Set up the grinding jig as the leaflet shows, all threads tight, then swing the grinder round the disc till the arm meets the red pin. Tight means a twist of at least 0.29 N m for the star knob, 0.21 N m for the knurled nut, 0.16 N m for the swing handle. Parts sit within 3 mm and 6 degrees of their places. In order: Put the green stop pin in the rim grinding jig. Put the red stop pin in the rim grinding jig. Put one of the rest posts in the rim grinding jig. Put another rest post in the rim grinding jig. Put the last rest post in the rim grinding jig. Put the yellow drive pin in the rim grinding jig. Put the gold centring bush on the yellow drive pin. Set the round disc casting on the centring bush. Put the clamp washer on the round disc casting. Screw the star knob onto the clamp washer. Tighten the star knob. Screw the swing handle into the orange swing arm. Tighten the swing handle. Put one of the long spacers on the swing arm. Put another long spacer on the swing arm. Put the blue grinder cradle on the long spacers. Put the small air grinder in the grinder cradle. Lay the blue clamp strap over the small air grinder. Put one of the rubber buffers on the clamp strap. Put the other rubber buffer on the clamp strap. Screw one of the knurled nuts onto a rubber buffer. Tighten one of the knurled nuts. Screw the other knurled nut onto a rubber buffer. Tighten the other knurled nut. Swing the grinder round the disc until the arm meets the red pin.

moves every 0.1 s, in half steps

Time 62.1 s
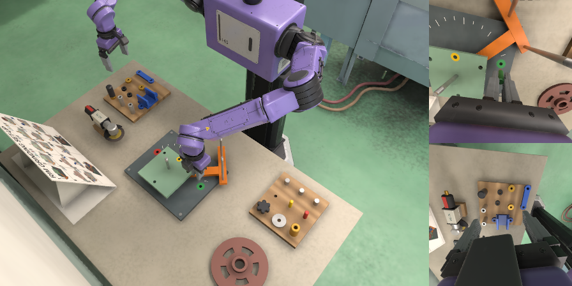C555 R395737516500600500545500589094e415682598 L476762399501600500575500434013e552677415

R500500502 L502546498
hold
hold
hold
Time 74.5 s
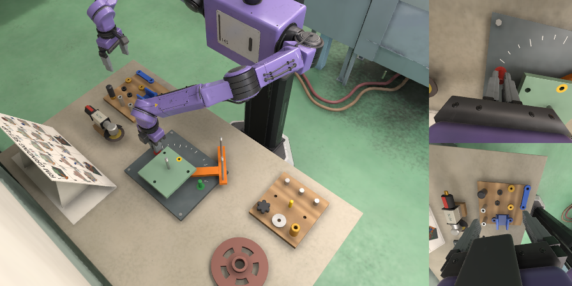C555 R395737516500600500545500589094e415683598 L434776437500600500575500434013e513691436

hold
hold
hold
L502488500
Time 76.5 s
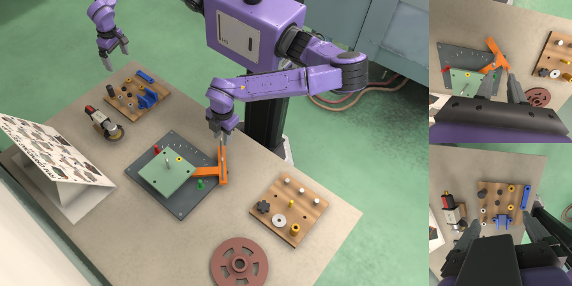C555 R395738516500600500545500589094e415682598 L501735416499600500575501434032e581666419

L658528452e654586515
L656538453e647610524
L654548453e636636535
L648562455
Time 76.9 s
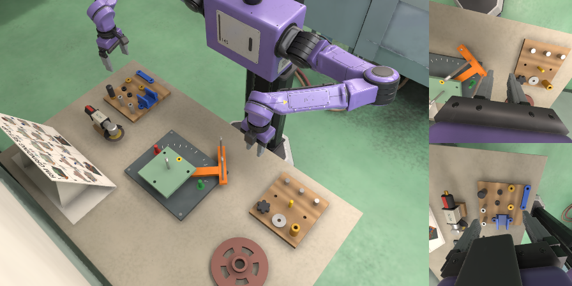C555 R395737516500600500545500589094e415683598 L527741408498600500575501434032e607683423

L641576458
L627594464
L611608467
L588612475
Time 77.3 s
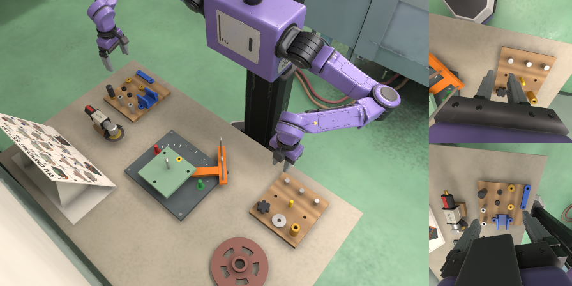C555 R396737516500600500545500589094e415683598 L548756402498600500575502433032e622715435

L559602484
L533578493500500496500
L516552496
L506528499
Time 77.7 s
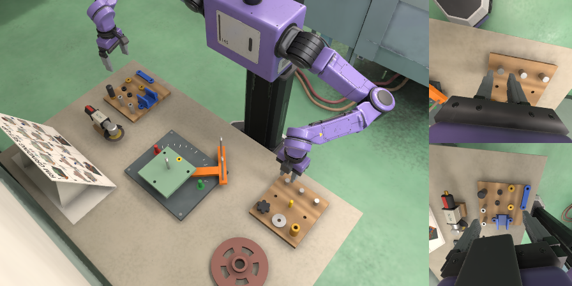C555 R395737516500600500545500589094e415683598 L553768400499600500575501433032e624726443

L502514500
hold
hold
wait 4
L498518500
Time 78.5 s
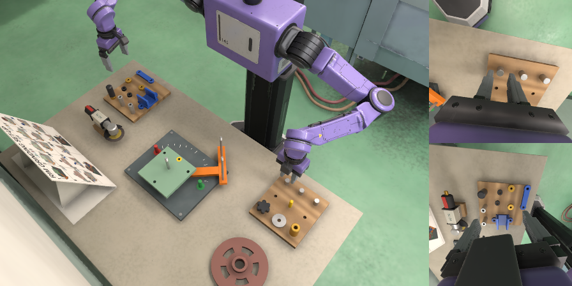C555 R395737516500600500545500589094e415683598 L553770400500600500575500433032e625727443

L498536500
L498552500
L500552500
L500538500e495520511
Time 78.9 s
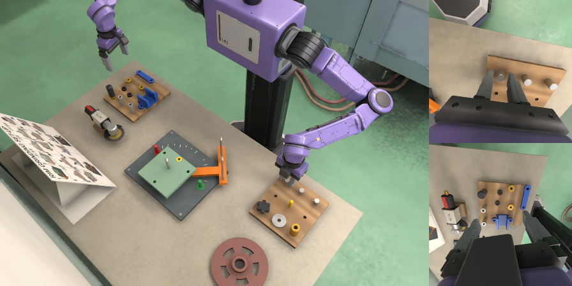C555 R395737516500600500545500589094e415683598 L553777400500600500575500434032e624729444

hold
hold
hold
hold
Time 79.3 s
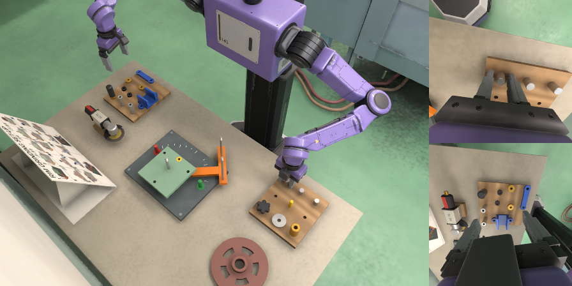C555 R395737516500600500545500589094e415682598 L553779400500600500575500433032e624731445

L500500500500500500468
hold
hold
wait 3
L500492500
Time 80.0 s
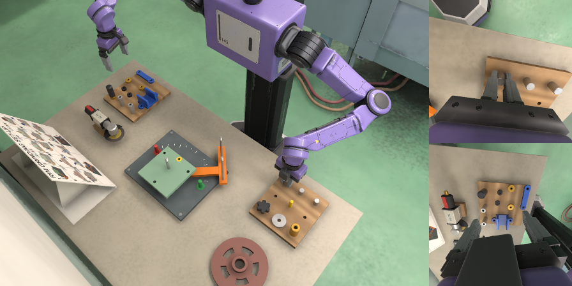C555 R395737516500600500545500589094e415682598 L553779400500600500575500433017e624731445

L500480500
L498462500
L494450501
L480430502e495456464
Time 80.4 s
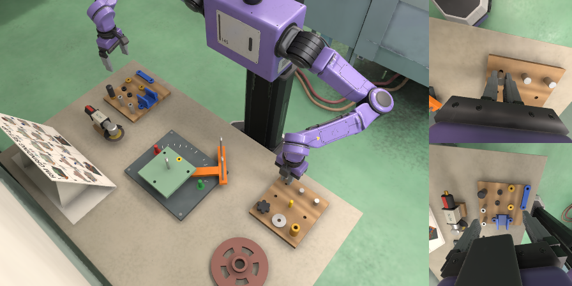C555 R396737516500600500545500589094e415682598 L553773400500600500575500433017e624728444

L458408502e488418441
L428390505e472370416
L402382508
L382384509
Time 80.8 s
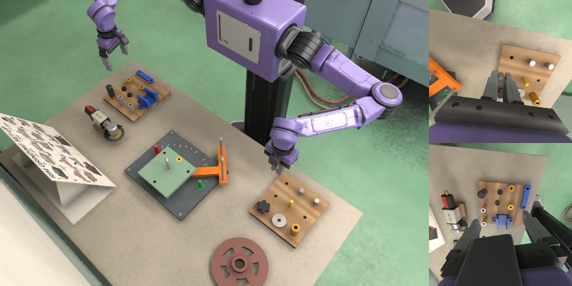C555 R396737516500600500545500589094e415683598 L541755401501600500575499433017e621709432

L372390510
L362398511e381316453
L354408512e366350469
L347420513e354374482
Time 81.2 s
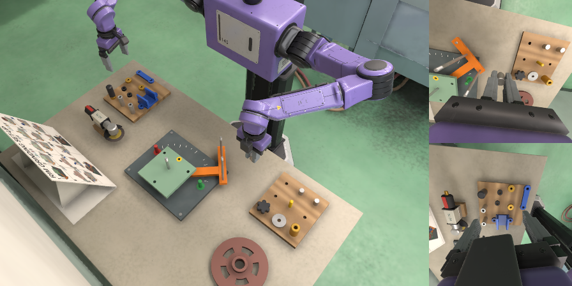C555 R396737516500600500545500589094e415682598 L518739403501600500575499434017e602676422

L341432514e347398493
L337448514e341426497
L333468514e339456500
L335502514e339484502
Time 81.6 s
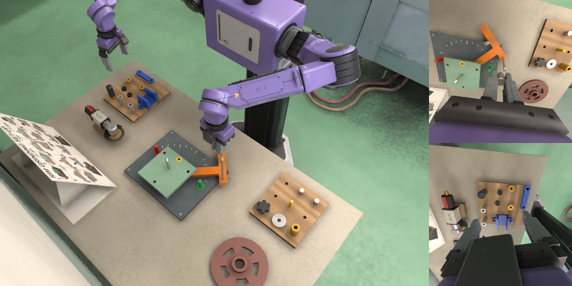C555 R395737516500600500545500589094e415682598 L491730405502600500575499434017e575661421

L343542513e345512501
L366584511e365536497
L398618508e391554493
L434628502e425560489
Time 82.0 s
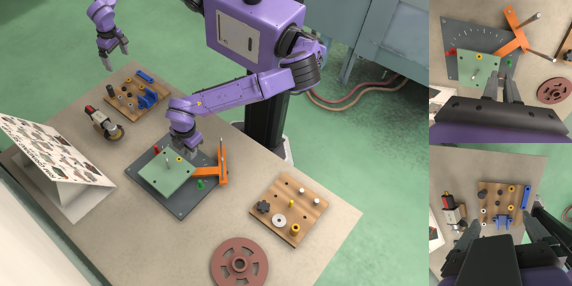C555 R395738516500600500545500589094e415682598 L469744407501600501575499434017e550665421

L466616501e453554489
L486588499
L496556498
L500532498
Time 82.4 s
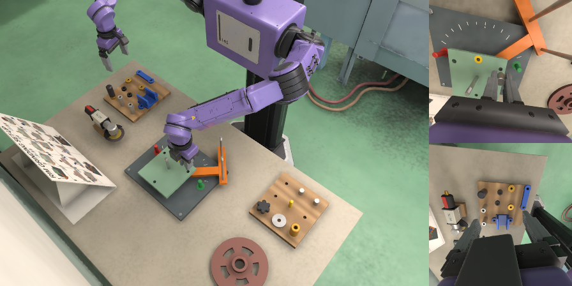C555 R395737516500600500545500589094e415683598 L466759408500600500575500433017e544673420

hold
hold
hold
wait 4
L500508500
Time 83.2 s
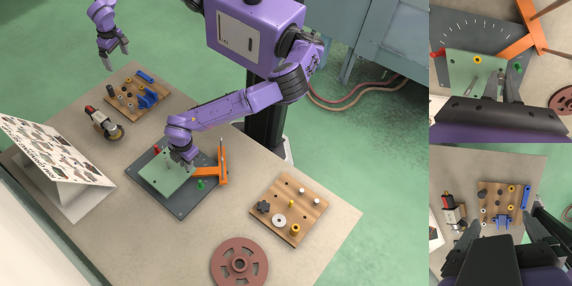C555 R395738516500600500545500589094e415683598 L466760407500600500575500434017e543674419

L500518500
L500526500
L502528500
L502524500
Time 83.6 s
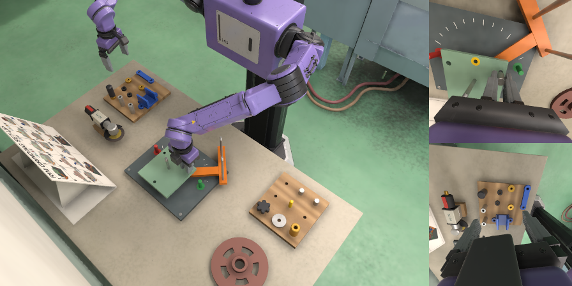C555 R395738516500600500545500589094e415683598 L466763407500600500575500434017e542675419

L502520500
L500518500
L500518500
L500514500
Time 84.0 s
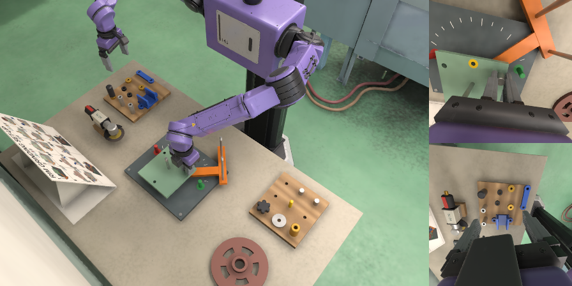C555 R395737516500600500545500589094e415683598 L466767407500600500575500433017e542677419

hold
hold
L500502500500500500515
hold
hold
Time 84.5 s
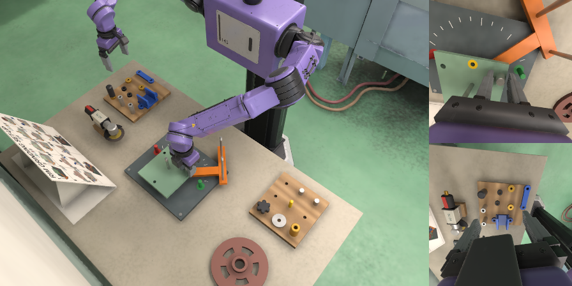C555 R395738516500600500545500589094e415683598 L466768407500600500575500434032e541677419

hold
L500496500
L500478500e508494499
L502452500e514482501
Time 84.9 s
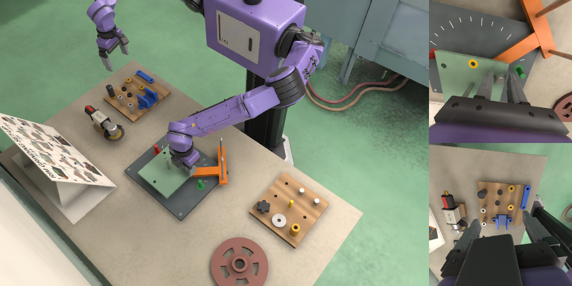C555 R395738516500600500545500589094e415683598 L466766407500600500575500434032e542677419

L508414499e528464503
L520386496e541448508
L546370494e565438508
L575370487e589438507
